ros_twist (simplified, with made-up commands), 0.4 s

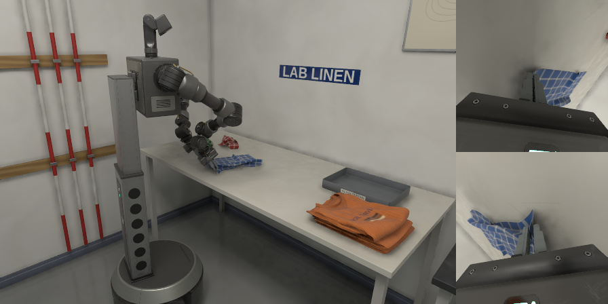R 379 -49 35, 52 7 -85, -85 0 -53, 9. L 380 184 36, 53 -7 -84, 85 0 53, 2. Base. Camera -388 -1642 736, 45 83 -32, 88 -47 1

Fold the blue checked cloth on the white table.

right_twist: {linear: {x: -0.001, y: 0.000, z: -0.007}, angular: {x: 0.00, y: -0.01, z: 0.00}}
right_gripper: {position: 0.026}
left_twist: {linear: {x: 0.000, y: 0.000, z: 0.000}, angular: {x: 0.00, y: 0.00, z: 0.00}}
left_gripper: {position: 0.000}
cmd_vel: {linear: {x: 0.000, y: 0.000}, angular: {z: 0.000}}
